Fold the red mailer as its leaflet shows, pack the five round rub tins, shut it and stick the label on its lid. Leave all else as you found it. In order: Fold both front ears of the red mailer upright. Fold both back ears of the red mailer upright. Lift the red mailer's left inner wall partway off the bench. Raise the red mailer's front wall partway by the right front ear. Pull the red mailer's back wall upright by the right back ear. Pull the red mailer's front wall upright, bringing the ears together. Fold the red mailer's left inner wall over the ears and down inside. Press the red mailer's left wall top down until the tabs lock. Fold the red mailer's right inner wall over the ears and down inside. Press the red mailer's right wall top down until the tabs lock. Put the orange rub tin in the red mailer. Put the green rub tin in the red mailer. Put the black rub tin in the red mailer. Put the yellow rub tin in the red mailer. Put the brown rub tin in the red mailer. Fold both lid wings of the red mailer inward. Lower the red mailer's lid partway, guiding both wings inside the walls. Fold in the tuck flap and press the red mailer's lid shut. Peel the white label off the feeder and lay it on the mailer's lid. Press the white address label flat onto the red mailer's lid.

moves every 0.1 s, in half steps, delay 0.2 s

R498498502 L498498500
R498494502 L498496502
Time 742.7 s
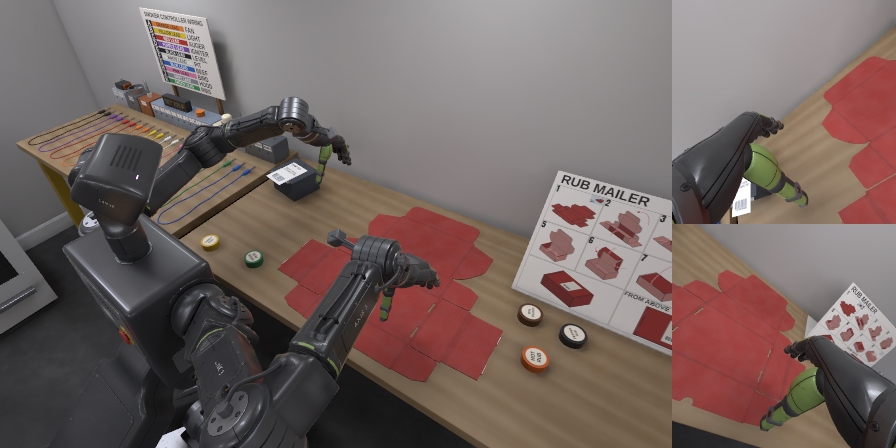C539 R524659386499600500565500576096t515488623i521606624m504606625r487607622l472604602e472615301 L490648489501600500435500424096t515512623i521394624m504394625r487393622l472396602e406630494

R498486500e500490500 L498486502e500488498
R498474500e500476500 L498474500e500476500
R498464502e500464500 L498464500e502464500
R498456502e500460500 L498456502e502458498
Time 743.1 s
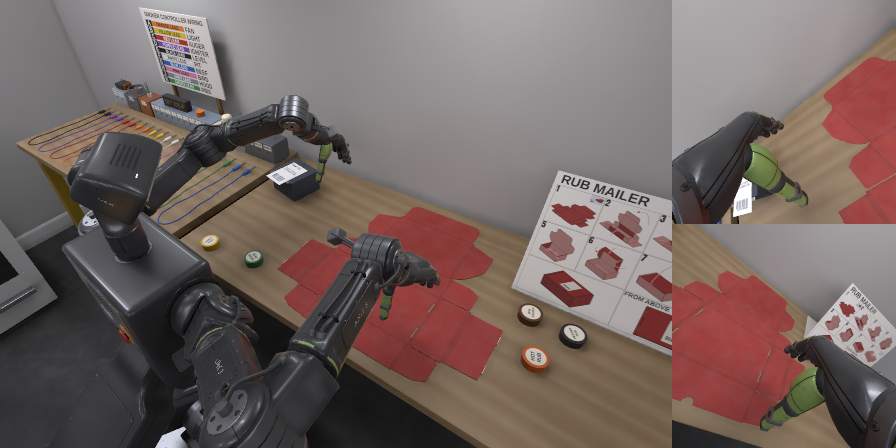C539 R524657386499600500565500576096t515488623i521606624m504606625r487607622l472604602e472614301 L490646489500600500435500424096t515512623i521394624m504394625r487393622l472396602e406629494

R498446502e500460500 L498448502e503452496
R498446500e500460500 L498446500e503454496
R498454500e500460500 L498454500e502456498
R498458500e500460500 L498458500e502460498
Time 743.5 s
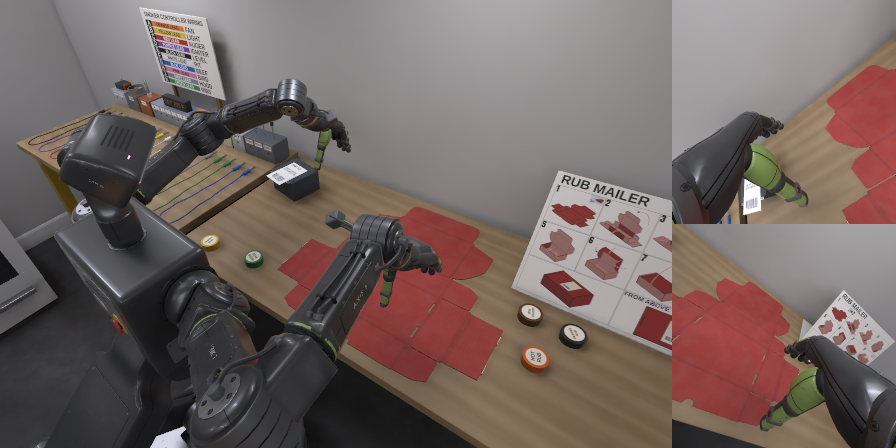C539 R524647386499600500565500576096t515488623i521606624m504606625r487607622l472604602e472606301 L490637489500600500435500424096t515512623i521394624m504394625r487393622l472396602e406620494

R498460502e500460500 L498460502e500462500
R498458502e500460500 L498460502e500460500
R498456502e500460500 L496458499e500458498
R498460500e500464498 L496460499e502462500
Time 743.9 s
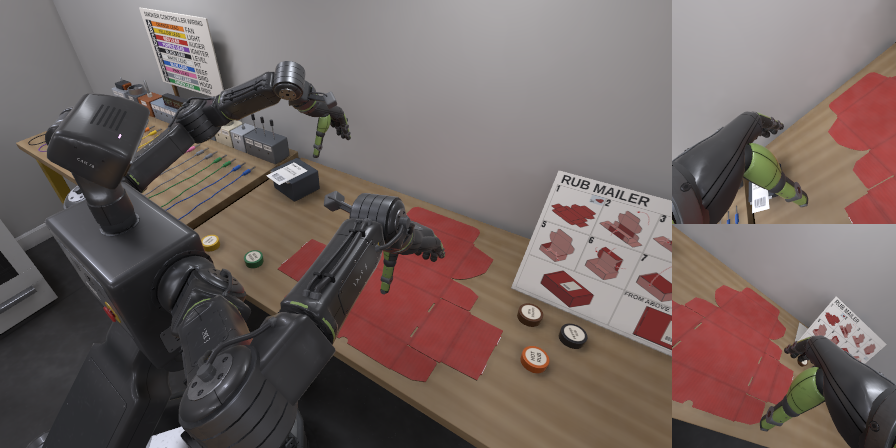C539 R524640386499600500565500576096t515488623i521606624m504606625r487607622l472604602e472597301 L490629489500600500435500424096t515512623i521394624m504394625r487393622l472396602e406611493

R496458499e500462498 L496458499e502460498
R496458499e500460498 L498458502e502460498
R498456500e500458500 L498456502e502456498
R498456502e500458500 L498456500e502456498
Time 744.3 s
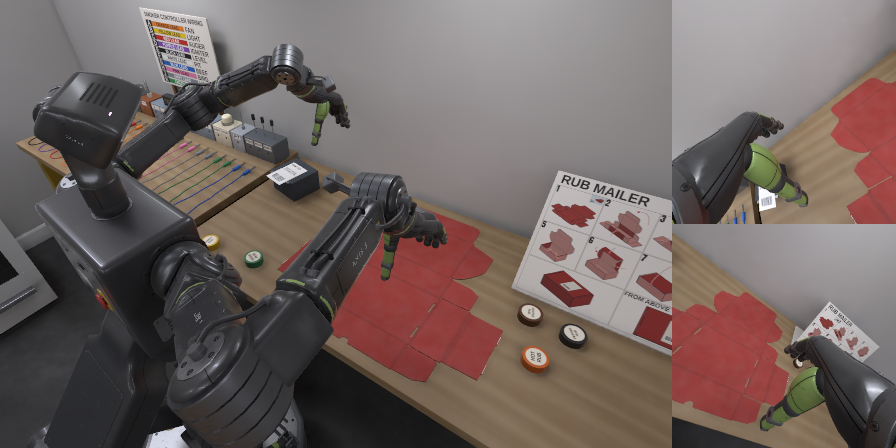C539 R524631386499600500565500576096t515488623i521606624m504606625r487607622l472604602e472588301 L490620489500600500435500424096t515512623i521394624m504394625r487393622l472396602e406603493

R498456502e500460500 L496456499e502458498
R496456499e500462500 L496458499e502460498
R496460499e500462498 L496460499e502462500
R496458499e500458498 L498458500e502458500
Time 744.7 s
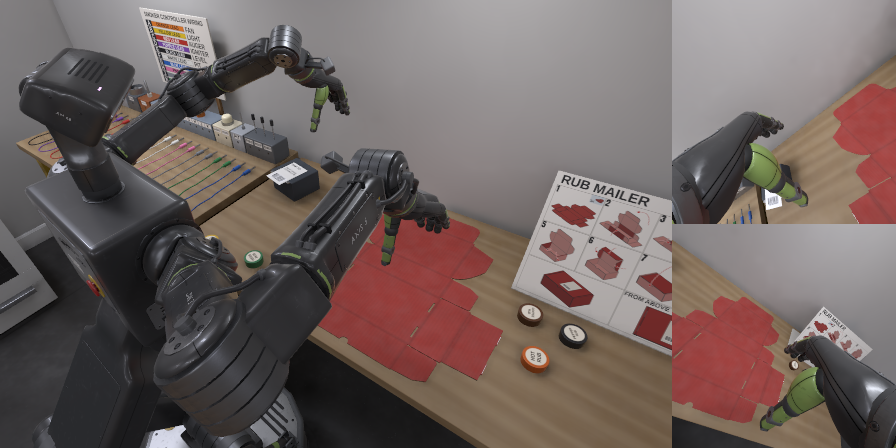C539 R524621386499600500565500576096t515488623i521606624m504606625r487607622l472604602e472579301 L490610489500600500435500424096t515512623i521394624m504394625r487393622l472396602e406593493

R498462502e500458500 L498462500e500460502
R498470502e500464500 L496470501e500468502
R496482499e500480498 L496484501e498482500
hold
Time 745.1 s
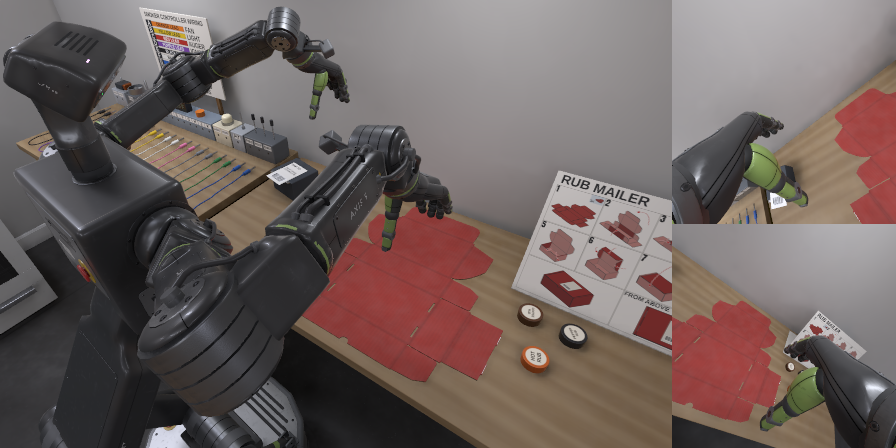C539 R525613386499600500565500576096t515488623i521606624m504606625r487607622l472604602e472570301 L490602489500600500435500424096t515512623i521394624m504394625r487393622l472396602e406585494

hold
hold
hold
L496496499
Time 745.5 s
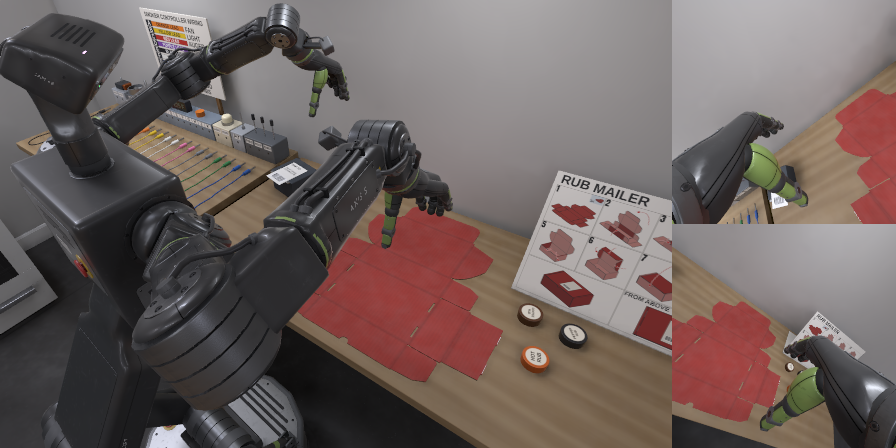C539 R524612386499600500565500576096t515488623i521606624m504606625r487607622l472604602e472567301 L490601490500600500435500424096t515512623i521394624m504394625r487393622l472396602e405583494

B500499500
B499493501
B497485502
B494477503
B493470504
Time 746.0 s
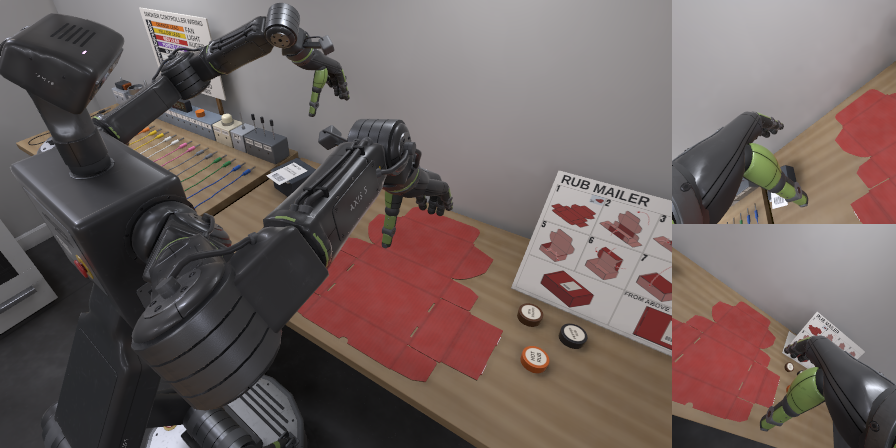C539 R524612386499600500565500576096t515488623i521606624m504606625r487607622l472604602e473567300 L490601490500600500435500424096t515512623i521394624m504394625r487393622l472396602e406583493

B491463505
B490457506
B489451507
B489448508
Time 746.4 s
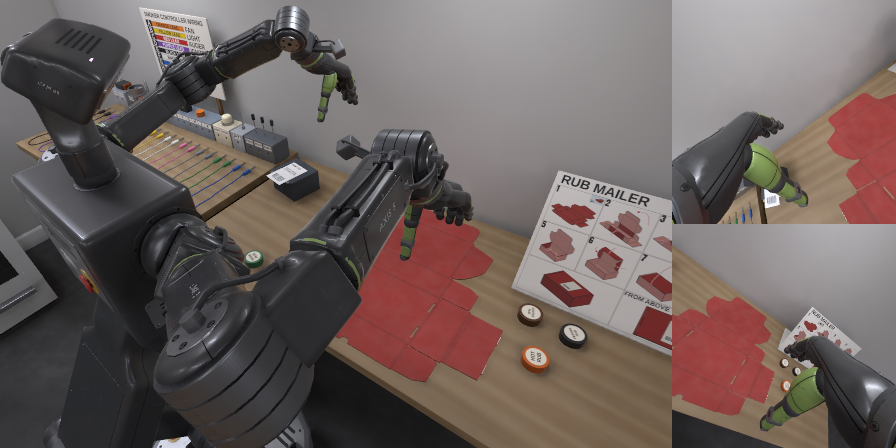C539 R532612377499600500564500577096t515488623i521606624m504606625r487607622l472604602e481567291 L496601480501600500436500423096t515512623i521394624m504394625r487393622l472396602e413582483

B488445508
B487443508
B487442508
B488443508
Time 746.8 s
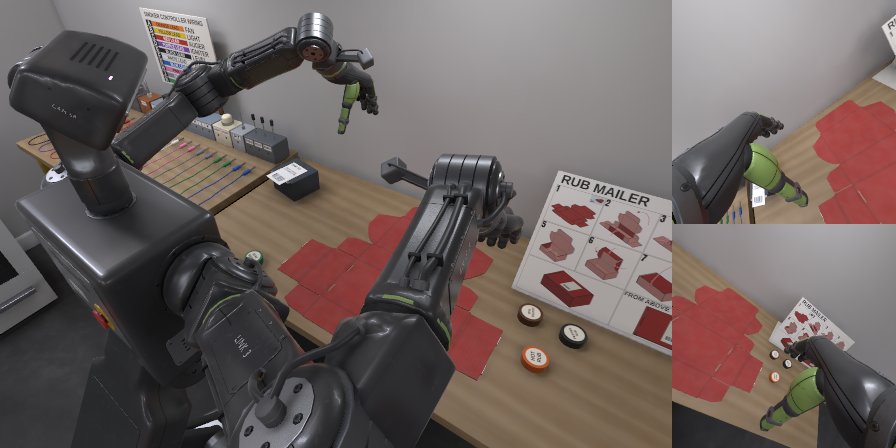C539 R547612362499600500562500579096t515488623i521606624m504606625r487607622l472604602e497567275 L508601464500600500438500421096t515512623i521394624m504394625r487393622l472396602e424582465

B488444508
B488448508
B489453507
B491458506
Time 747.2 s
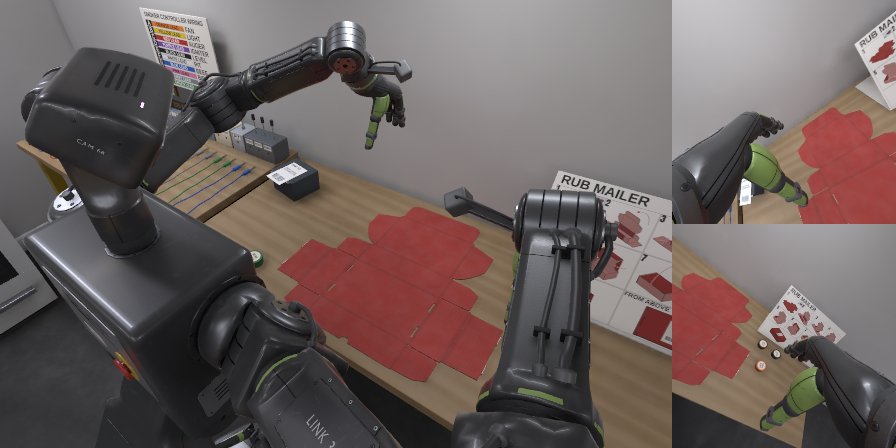C539 R563612345499600500560500580096t515488623i521606624m504606625r487607622l472604602e516567257 L522601447500600500440500420096t515512623i521394624m504394625r487393622l472396602e437582446

B492463505
B493470504
B495478503
B497486502
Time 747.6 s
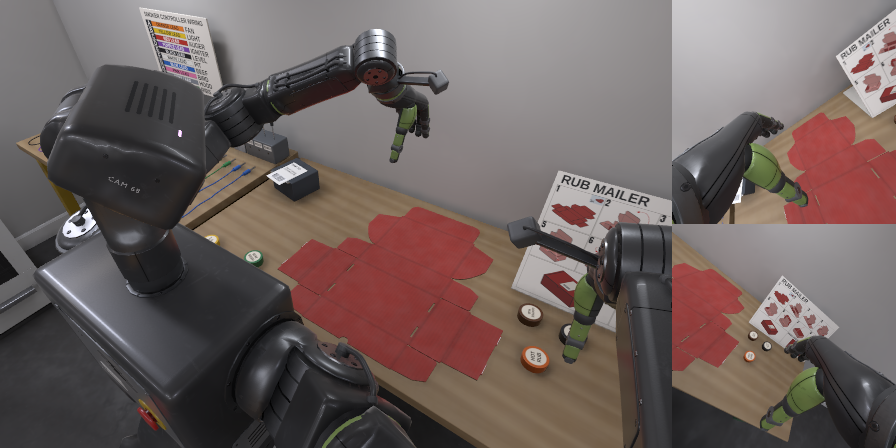C539 R575612333499600500558500581096t515488623i521606624m504606625r487607622l472604602e530567245 L532601434500600500442500419096t515512623i521394624m504394625r487393622l472396602e448583432

hold
hold
hold
hold
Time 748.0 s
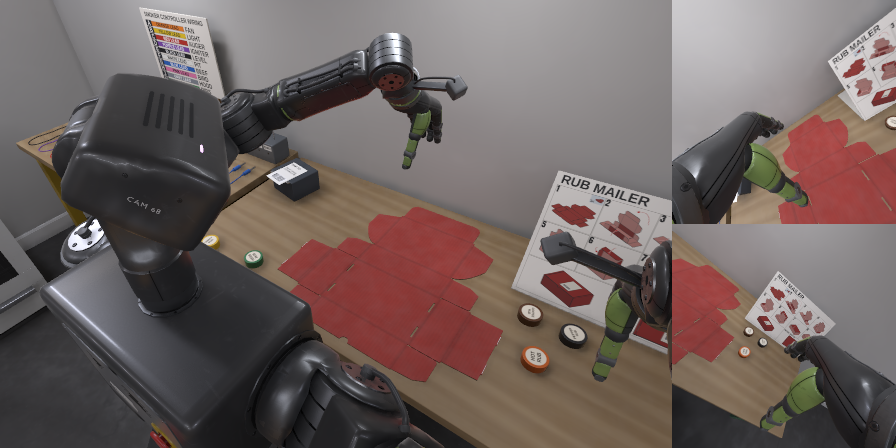C539 R580612329499600500558500582096t515488623i521606624m504606625r487607622l472604602e535567240 L537601429500600500442500418096t515512623i521394624m504394625r487393622l472396602e451583427

hold
hold
hold
hold
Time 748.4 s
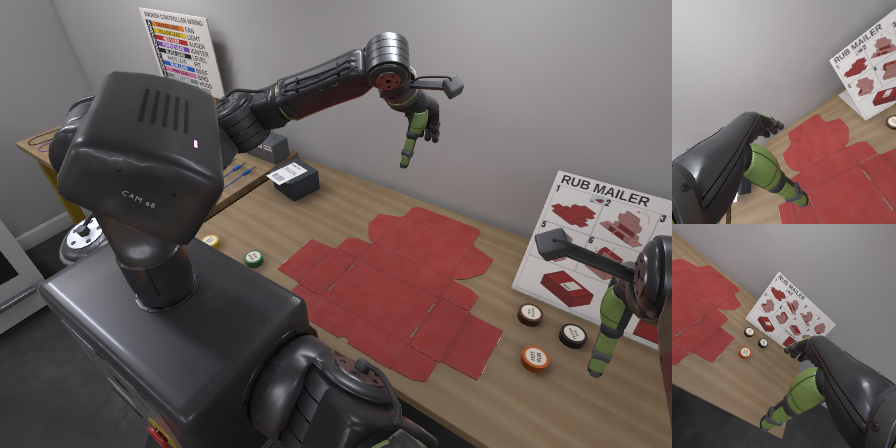C539 R579612330499600500558500582096t515488623i521606624m504606625r487607622l472604602e535567240 L536601430501600500442500418096t515512623i521394624m504394625r487393622l472396602e452582427

hold
hold
hold
L496500497500502500500
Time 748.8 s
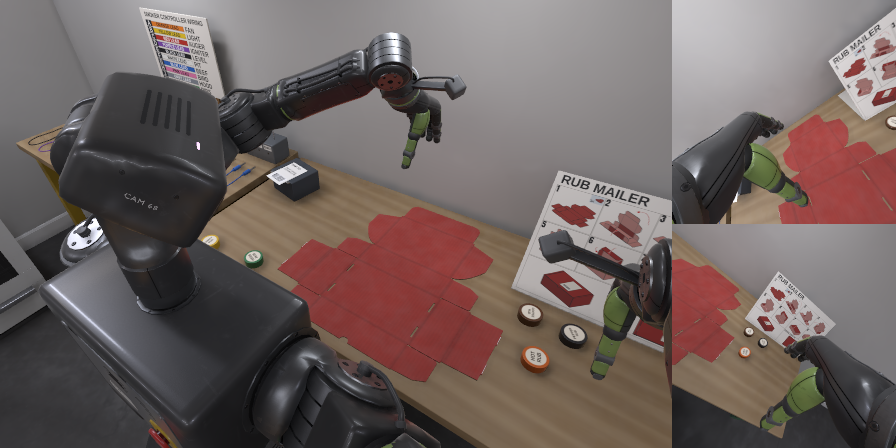C539 R579612329499600500558500582096t515488623i521606624m504606625r487607622l472604602e535567240 L536601429500600500442500418096t515512623i521394624m504394625r487393622l472396602e452582427

L494508499498504502500
L490518500493510503500
L486530501491516504500
L481542503487522506500e490546519
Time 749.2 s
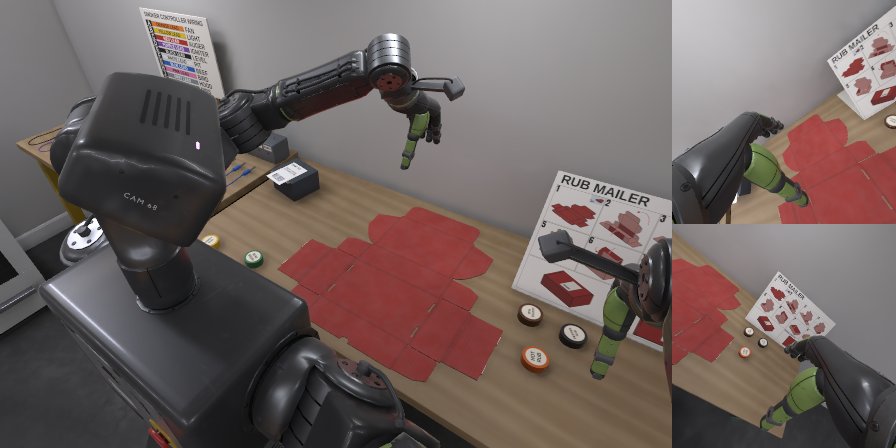C539 R579612329499600500558500582096t515488623i521606624m504606625r487607622l472604602e535567240 L536601429500600500441500419096t515512623i521394624m504394625r487393622l472396602e451583427

L477552502485526505500e481560523
L471560503483530505500e477564524
L465566502483536503500e469574525
L457570502482540501500e461582523
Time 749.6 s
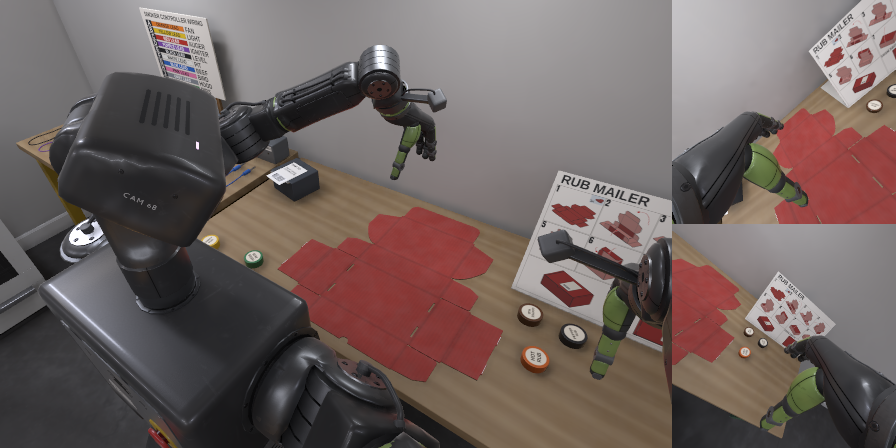C539 R579612329499600500558500582096t515488623i521606624m504606625r487607622l472604602e535567240 L533611430495599491430490430096t515512623i521394624m504394625r487393622l472396602e448592431

L451574503480540498500e454588520
L444574504483540495500e446590514
L436580502485542491500e435596508
L430576503488540490500e429594501
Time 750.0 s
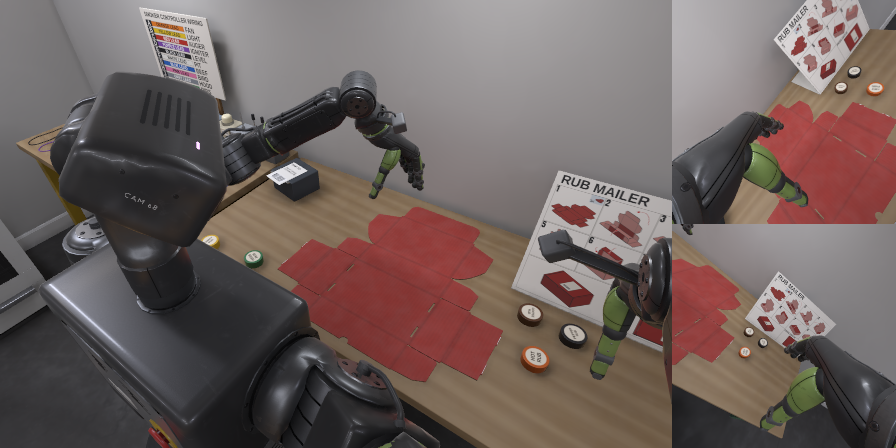C539 R579612329499600500558500582096t515488623i521606624m504606625r487607622l472604602e535567240 L524626430490597480413482454096t515512623i521394624m504394625r487393622l472396602e439609437

L424576502490538486500e424590494
L420574501493538484500e417586487
L416568501497534483500e415576478
L414566500501532482500e409568473
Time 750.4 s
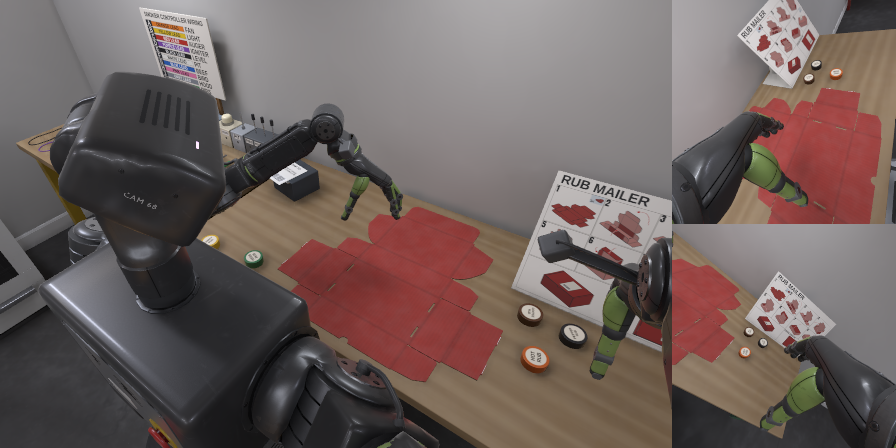C539 R579612329499600500558500582096t515488623i521606624m504606625r487607622l472604602e535567240 L510643431491596474402486484096t515512623i521394624m504394625r487393622l472396602e424630437

L413560496505530483500e410558469
L416554494507528485500e413546465
L418548491509526485500e415534464
L423542490511526486500e419526465
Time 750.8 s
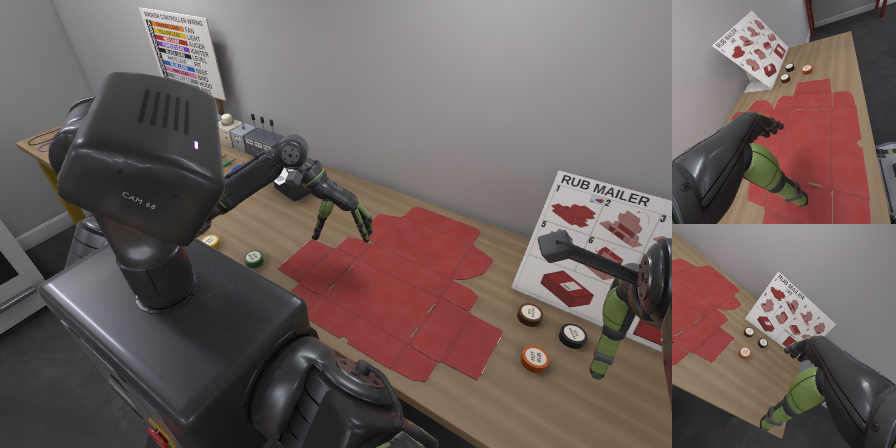C539 R579612329499600500558500582096t515488623i521606624m504606625r487607622l472604602e535568240 L492658431498597477400499508096t515512623i521394624m504394625r487393622l472396602e404645432

L427536488512524488500e427518466
L435526488512522490500e434508470
L443522487512518492500e442502473
L452518487511516494500e451500477
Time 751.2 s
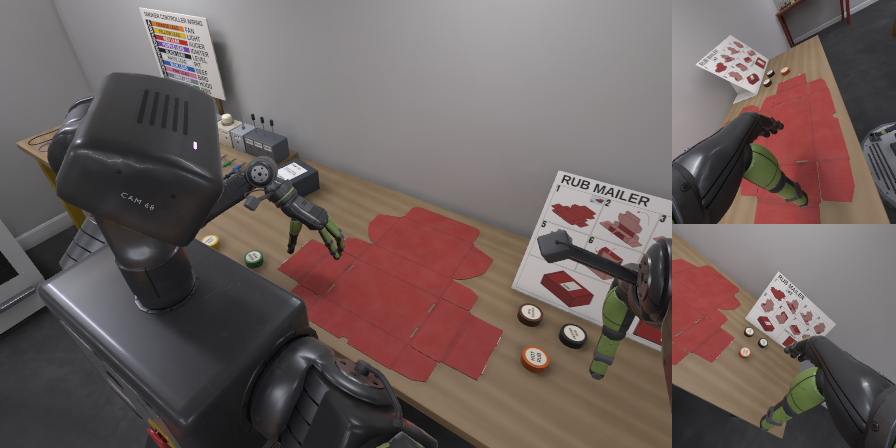C539 R579612329499600500558500582096t515488623i521606624m504606625r487607622l472604602e535567240 L476667429504599485404508527096t515512623i521394624m504394625r487393622l472396602e386651424

L461514489511514496500e461498481
L469508490509512496500e470496484
L479504492505508497500
L487502495502506498500
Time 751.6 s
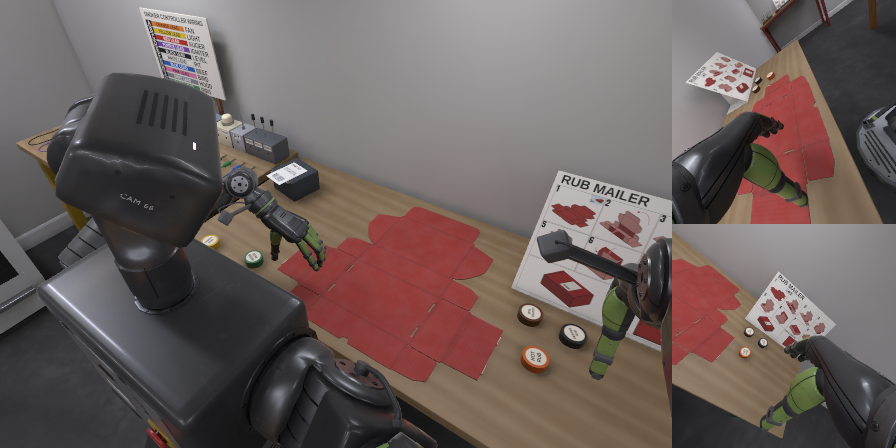C539 R579612329499600500558500582096t515488623i521606624m504606625r487607622l472604602e535567240 L466672427508599493409510540096t515512623i521394624m504394625r487393622l472396602e375651418

L494502499
hold
hold
hold
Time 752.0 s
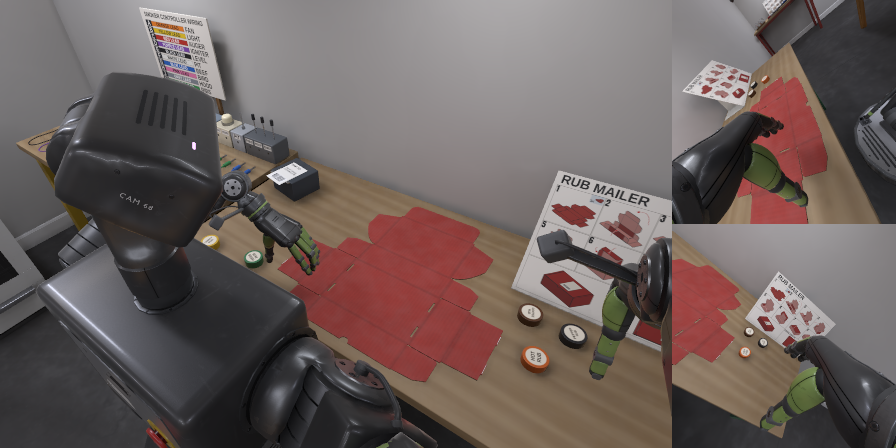C539 R579612329499600500558500582096t515488623i521606624m504606625r487607622l472604602e535567240 L463673426510599496411511544096t515512623i521394624m504394625r487393622l472396602e372650417

hold
Li499500500m500513500r500505501
Li497500500m500539491r500528499l501515506
Li495500500m501555468r501560477l505546502
Li495500500m502544454r502557452l507562477
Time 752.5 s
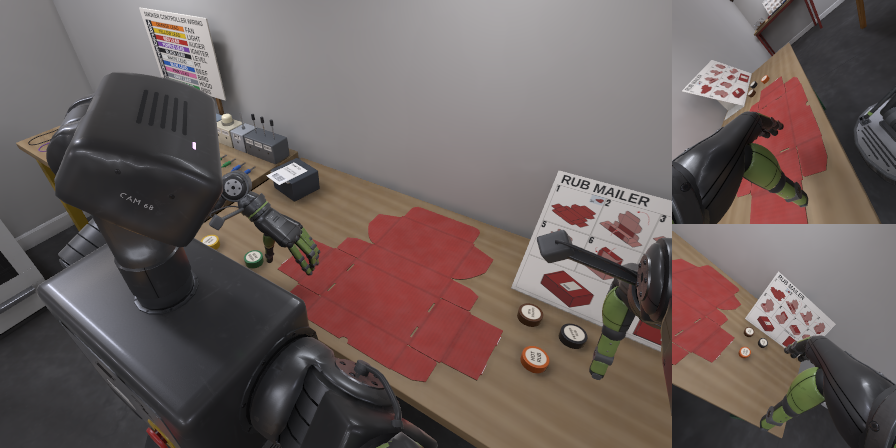C539 R579612329499600500558500582096t515488623i521606624m504606625r487607622l472604602e535567240 L463673426510599495411511544096t515512623i521394624m504397625r488394622l472396602e372650417

Lm502520462r505530449l506544454
Lm501505481r501505471l504515459
Lr500500490l501500482
Lr500500498l501500497
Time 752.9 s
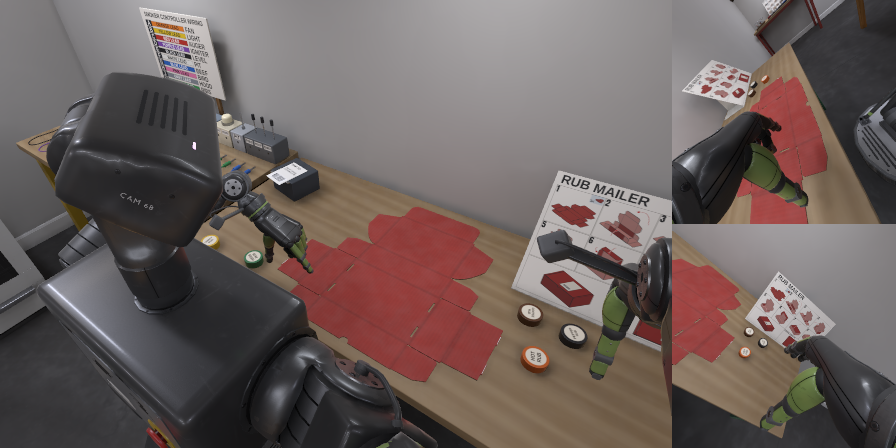C539 R579612329499600500558500582096t515488623i521606624m504606625r487607622l472604602e535567240 L463673426510599495411511544072t515512623i515395624m506456580r490460577l478461580e372650417

Lr500500498l500500498
Ri499500500m500490500r500497501 Lr500500499l500500498
Ri497500500m500466493r500476499l501488505
Ri495500500m501446471r501442481l505457504 Ll500500499
Ri495500500m502453457r502442455l507438480
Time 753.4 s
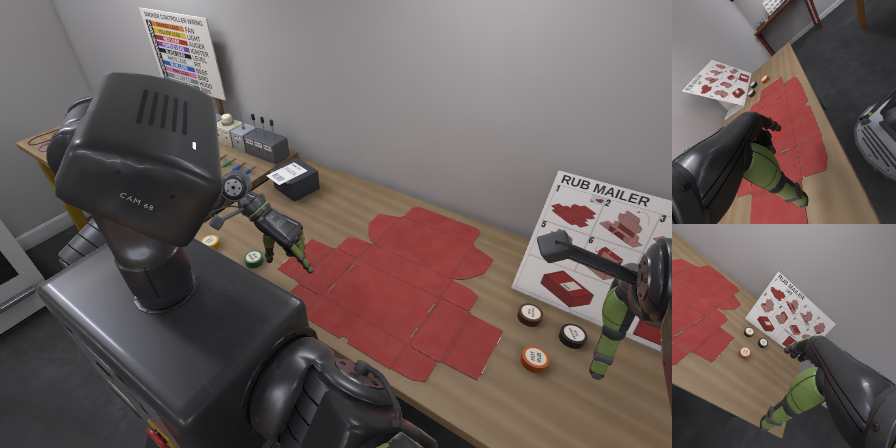C539 R579612329499600500558500582096t515488623i521606624m504606625r487607622l472604602e535567240 L463673426510599495411511544072t515512623i515395624m506457575r490460566l479461561e372650417

Rm501476463r503465451l505453456
Rl502481459
Rm501498493l500499478
Rm501499495l501500495
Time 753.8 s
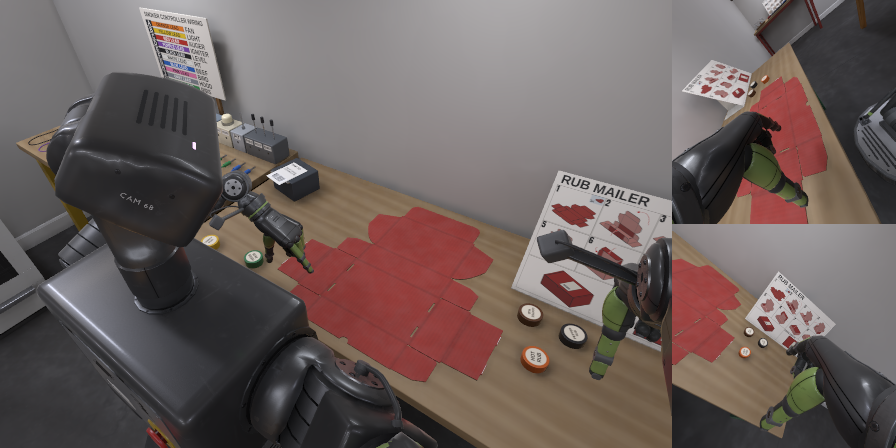C539 R579612329499600500558500582073t515488623i516605624m505547589r489542588l478546594e535567240 L463673426510599495411511544072t515512623i515395624m506457575r490460566l478461560e372650417

R498500502500498500500t500504501i500492501r500501496l501501497 Lt500496502i500508502
R485520514502486500500t500512501i500483498m500500498 L500504500t500488501i500518498l501500500
R472542529502472500500t500513501i500484496 L500512500t500487501i500516497
R465552536502466500500t500511498i501485485l500500499 L500514500t500488501i500512489
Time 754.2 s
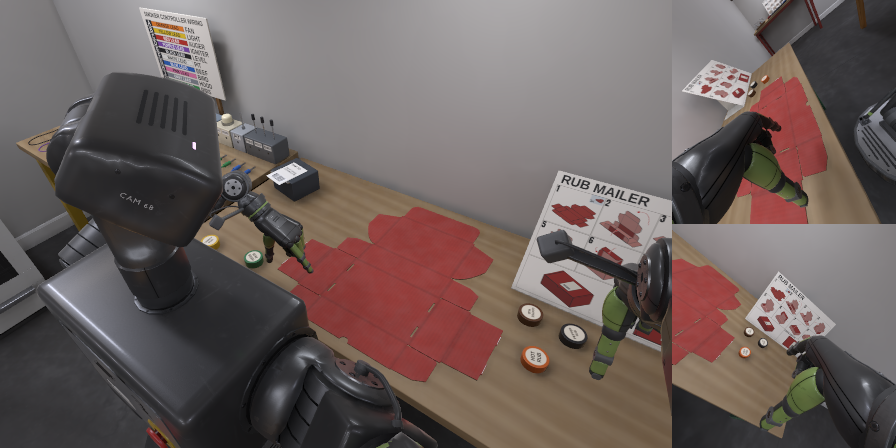C539 R579612329499600500558500582069t515489623i515603624m507543575r490539569l479538562e535568240 L463673426510599495411511544070t515512623i515397624m506457575r490460566l478461560e372650417

R465556536502464500500t500510493i501488486 L500514500i501511485
R465556536504462499500t500512485i500497492 L500514500t500498498
R465554536504464499500t500510485i500498496 L500514498t500500497
R462554538504464501500t500506495 L500512498t500495493
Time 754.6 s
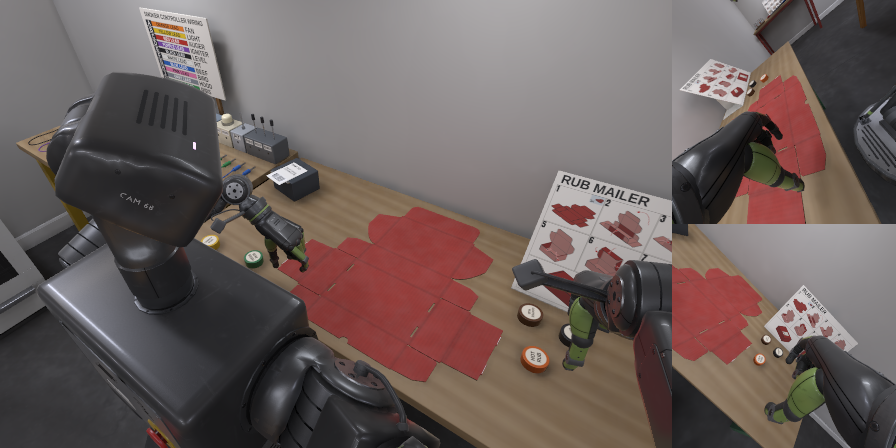C539 R573621335499600501540499592044t515504623i516581614m506543574r490540566l479539560e541575241 L463675426510599495411511544045t515496627i515417617m506457575r490460566l479461560e372651416

R462554538502464500500t500505503i502491497m500500498r500500498l500500498 L498510500t500489485
R463554536502464500500t500502497i500499500m500501500r500500499l500499500 L498510500t500489484
R465554536504464501500t500503496i500497499m500500499l500500499 L500512500t500494495i500503499l500500499
R465554536504464499500t500498496i499503501m500500501r500500501l500500501 L500512500t500498505i501507498m500500497r500500498l500500498
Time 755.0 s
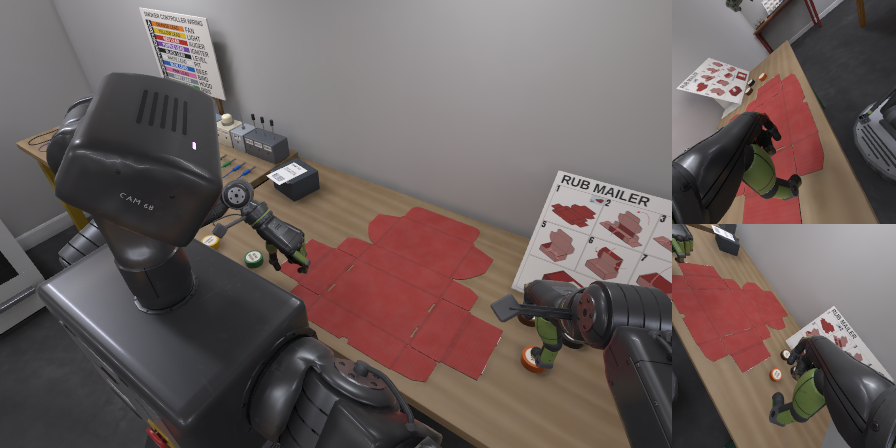C539 R565634344498600504510496599028t516516612i516575607m506543574r490540566l479539559e550583244 L463678426510599495411511544034t516489618i516423608m506457575r490460566l479461560e372652415

R465552536504464499500t500499498 L500510500t500501499i500499500m500500499r500500499l500499500
R463552536502464500500 L500510500t500500497i500501500
R463554536502464500500i500501500 L500510498t500502495i500496501m500500502r500500501l500500501
R465554536504464501500 L498510498t499502501i500501500m500500501
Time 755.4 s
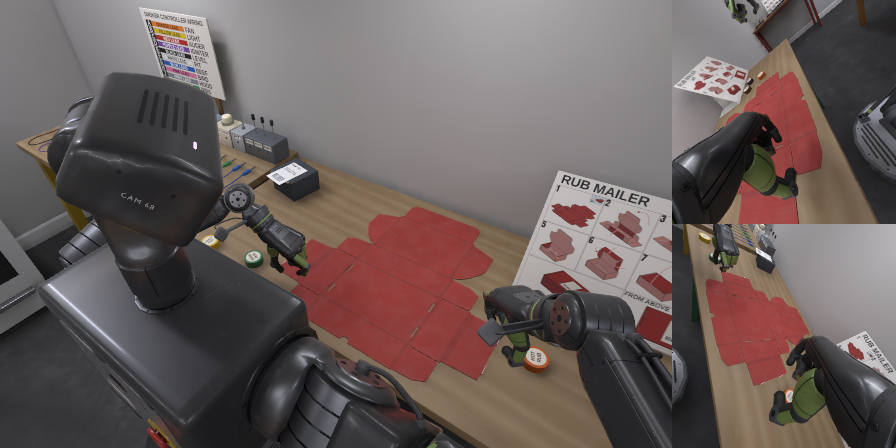C539 R558645351497600505487494599027t516517607i516575607m506543574r490540566l479539559e559594251 L463681426509599495411511544026t516483614i517428606m506456573r490460565l479461559e372653414

R465554536504464499500 L498510498t499498501i500503499m500500498r500500498l500500498
R463554536504464499500 L498510500t500495500i501506498m500500497r500500497l501500497
R463556536502464500500 L500510500i500504499m500500497r500500497
R465564534502466500500 L500510498t501501496i499495501m500500502r500500502l500500502
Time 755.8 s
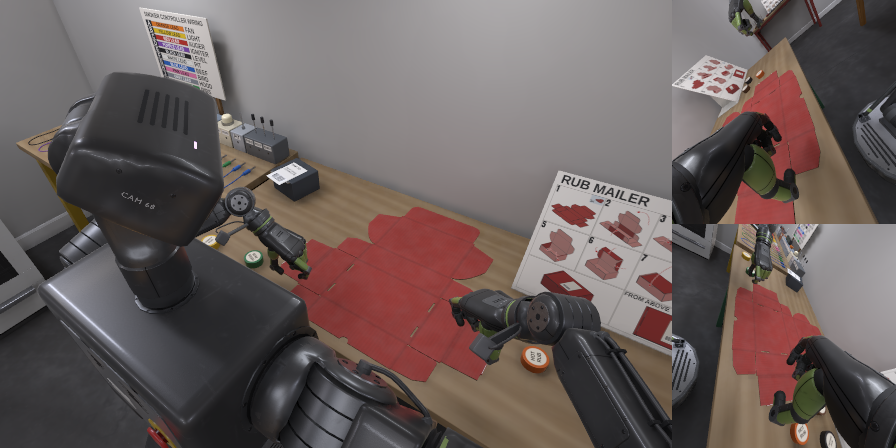C539 R550658360495600507457492590028t516517606i516576608m506543574r490540566l479539559e566609261 L464684425509599495411511544028t515484610i517426607m506457574r490460565l478461559e371654413

R468570531502470498500 L498510498r500500502l500500502
R476570522502478498500 L498510498t500502498i499495501r500500502
R481568515502486500500 L498510498r500500501
R488566510502494500500 L498508498
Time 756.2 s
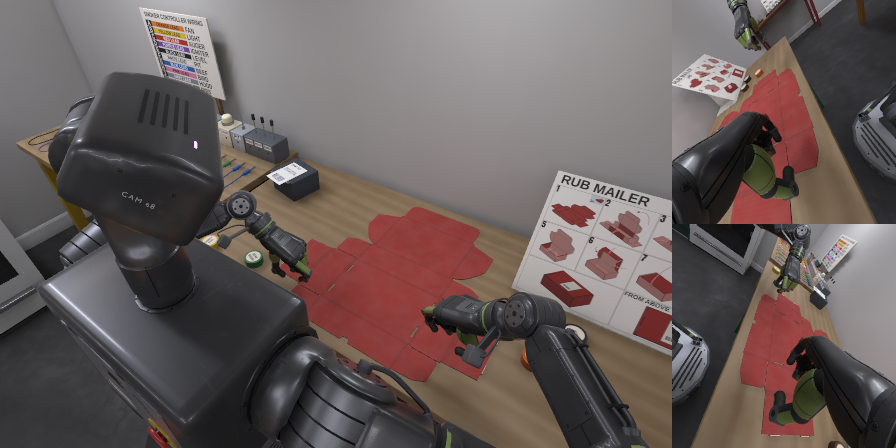C539 R542672367493600507436490576028t516517606i516576608m506543574r490540566l479539559e568625273 L464686425509599495411511544027t516482607i516425607m506457573r490460565l479461559e372655412

R491560504 L498508498
R496538501
hold
L500498500
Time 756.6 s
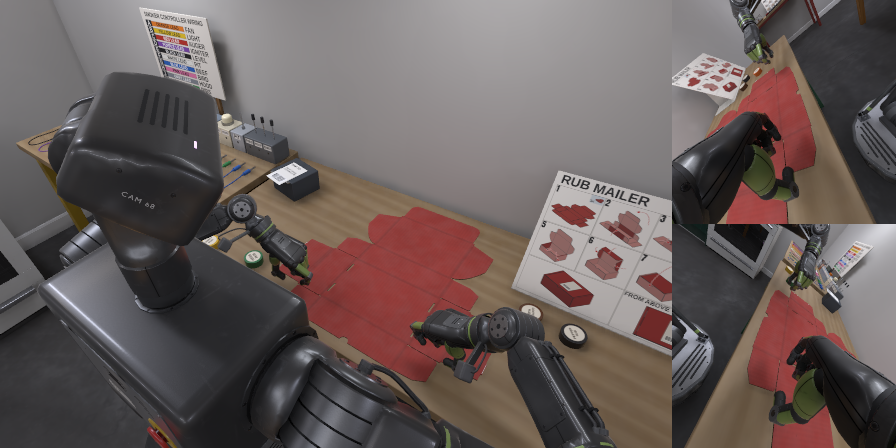C539 R539685370492599508431489572028t516517606i516576608m506543574r490540566l479539559e567633277 L464688425509599495411511544028t516483607i516424607m506457574r490460566l479461559e371655412

hold
R498498498
hold
hold
R496496497500498500500 L496496497
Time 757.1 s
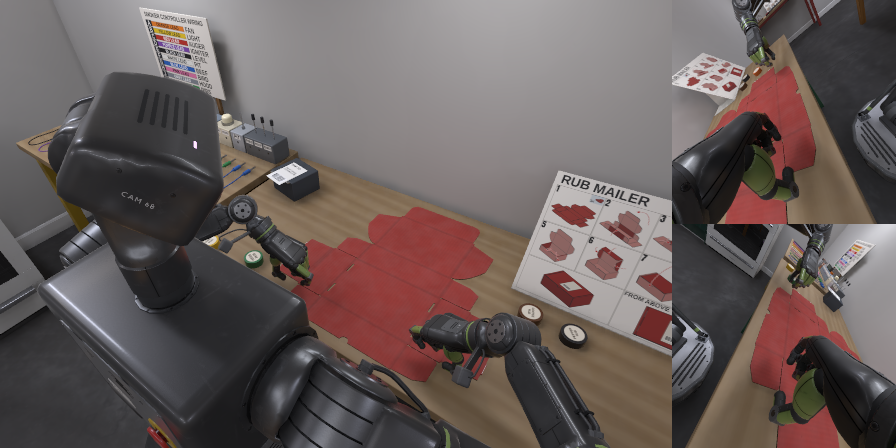C539 R539689370493599508432489572028t516517606i516576608m506543574r490540566l479539559e567634277 L464689425509599495411511544028t516483607i516424607m506457574r490460566l479461559e372655412

hold
hold
hold
R498518500 L500520502
R496538501 L501538504
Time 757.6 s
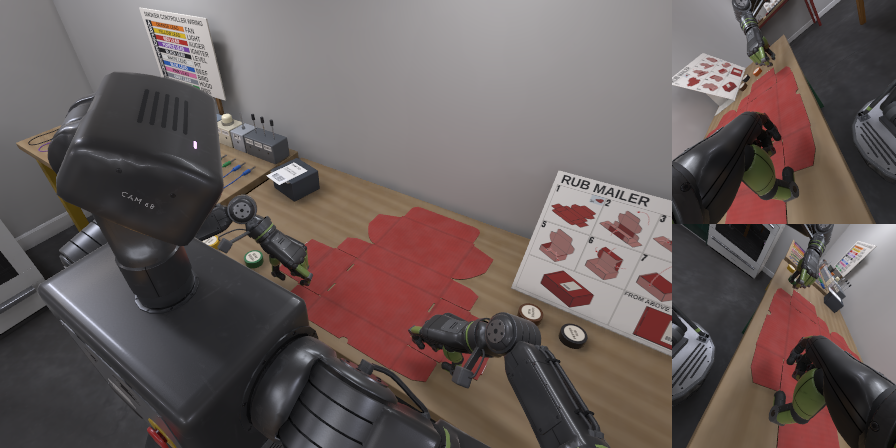C539 R539689370492599508431489572028t516517606i516576608m506543574r490540566l479539559e567634277 L464689425509599495411511544028t516483607i516424607m506457574r490460566l479461559e371655412

R496542501 L502540502
R496530501 L500532502
R496524499 L500526500
R498520498 L500518500
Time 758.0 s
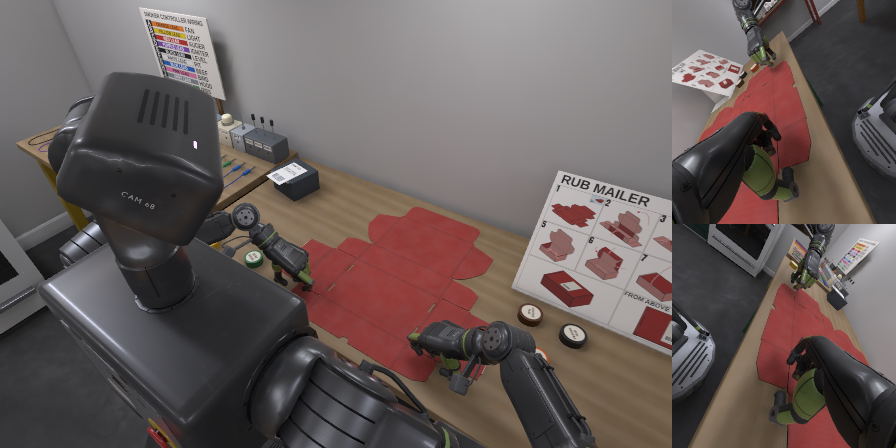C539 R539696371492599508431489572028t516517606i516576608m506543574r490540566l479539559e566637278 L464696426509599495411511544028t516483607i516424607m506457574r490460566l479461559e372657410

L498510498
R500502498
hold
R498498500
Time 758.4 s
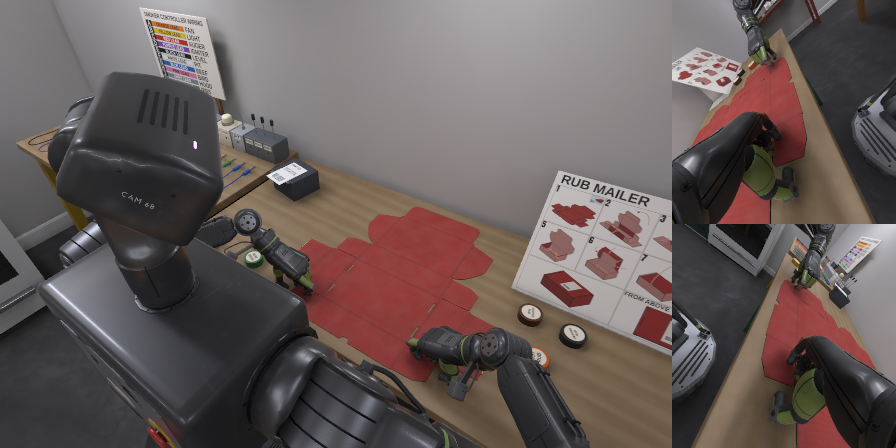C539 R538699370492599508431489572028t516517606i516576608m506543574r490540566l479539559e565639278 L464699426510599495411511544028t516483606i516424607m506457574r490460566l479461559e373658409

R498498500
R498502500 Lt501501500
R498508500
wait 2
R491504504500500500500 L505500495t502501500
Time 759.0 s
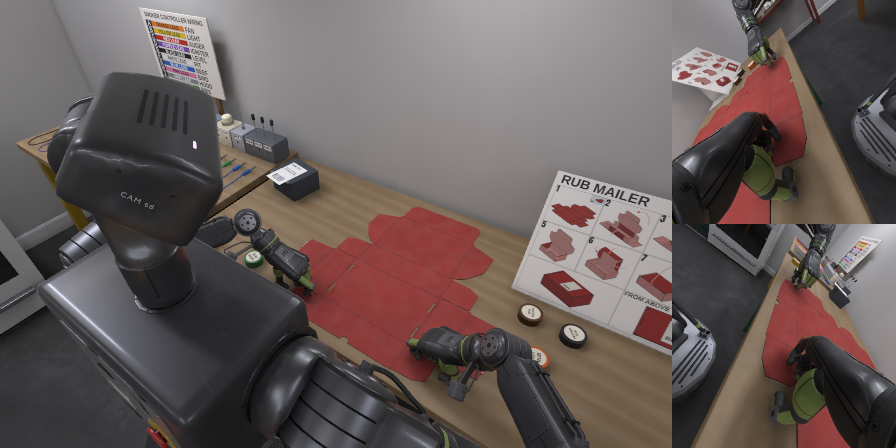C539 R538700371493599508431489572027t516517606i516576608m506543574r490540566l479539559e565639278 L464699426509599496411510544028t515482606i516424607m506457574r490460566l479461559e373658409

R486502510 L512500490
R481502513 L517500487
R482500511 L515500486
L510500492
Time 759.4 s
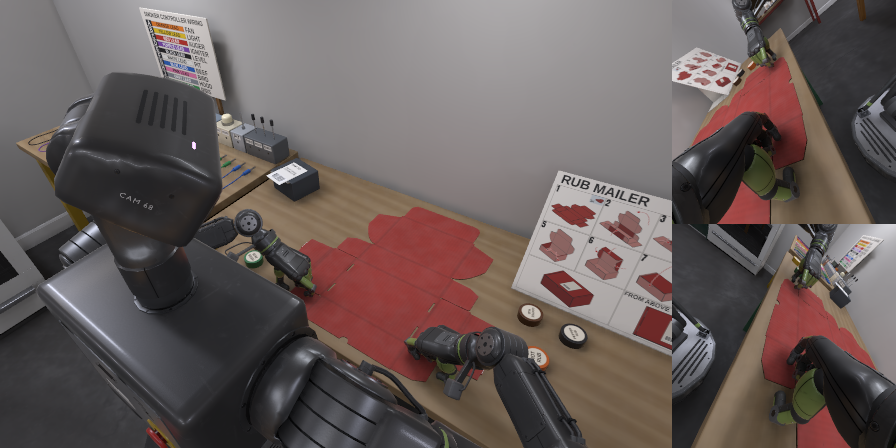C539 R538700371493599508431490572027t516518606i516576608m506543574r490540566l479539559e564640279 L465699425509599495411510544028t516483607i516424607m506457574r490460566l479461559e374659409

Rt501500500 Lt500499500
hold
L501502494t499498499
R494500501 L501500494
R495494503 L503494496500498500500t499498499
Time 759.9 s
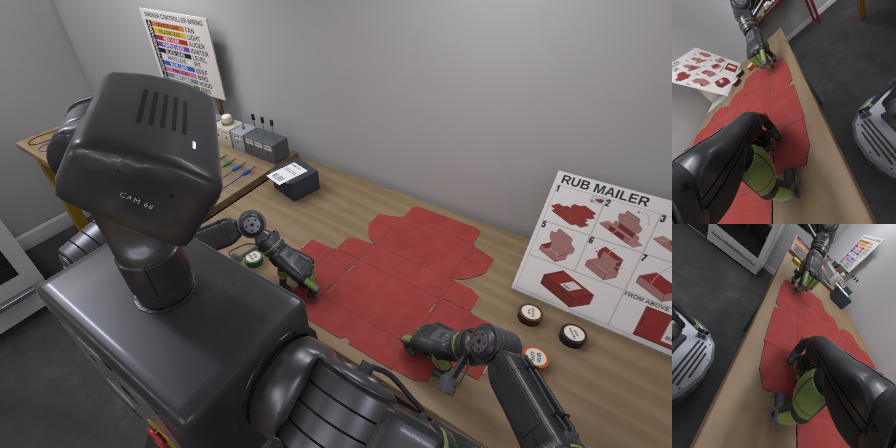C539 R536700373494600508431490572029t516516607i516576608m506543574r490540566l479539559e564641281 L467699424509599496411510544030t517484607i516424607m506457574r490460566l479461559e375660409

R495488505 L502488498t499498499
R495482505t501502499 L502482498t499497499
R493478503 L503478496
R491474502502500502500 L505474495498500498500
R491470504503500505500t501503499 L505470493497500495500
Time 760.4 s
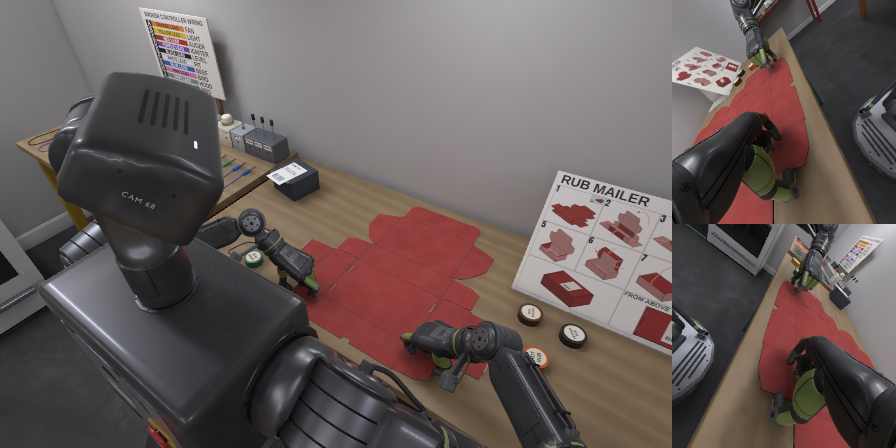C539 R536698373493599507431490572029t516516607i516576608m506543574r490540566l479539559e565641281 L467698424509600496410510543029t516484607i516424607m506457574r490460566l479461559e375659410

R486464508505500505500 L510464490497500493500t500497498
R482460511507500505500t500503498 L515460484496500491500
R473458515509500508500t500504498 L522458480494500489500t501497498
R465458522510500512500t499504498 L531458475492500486500
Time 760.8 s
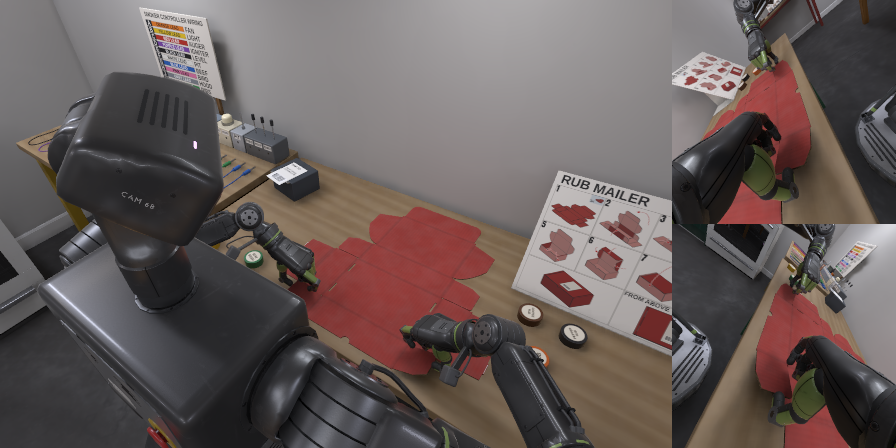C539 R535692374491599509431487571029t517516607i516576608m506543574r490540566l479539559e565639280 L468692424511599495411512543028t515483607i516424607m506457574r490460566l479461559e375658411

R456464528512500514500e500508512 L538464468493500484500
R451476532514500515500e497514516 L545474464491500484500
R449490535516500515500 L550488462489500482500t501501500
R448504537517500517500t500498501 L548502462488500479500
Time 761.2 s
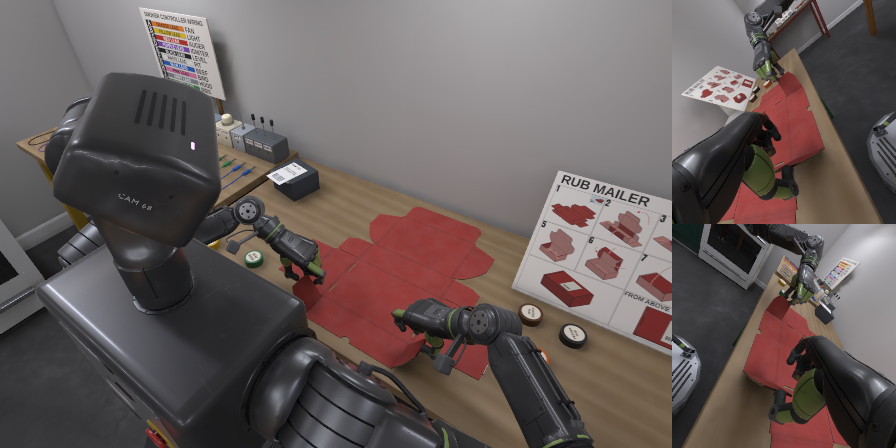C539 R530684377486598515432479570026t517519606i516576608m506543574r490540566l479539559e566639282 L473683420519598492412521543026t516481606i516424607m506457574r490460566l479461559e377659411

R453520534517500517500t500496502 L543518465488500477500t501504501
R458532529517500517500t500494502 L540532469488500477500t501506502
R465532524517500515500t500497501 L533534474490500480500t500504501
R472536517516500513500 L522536478491500482500
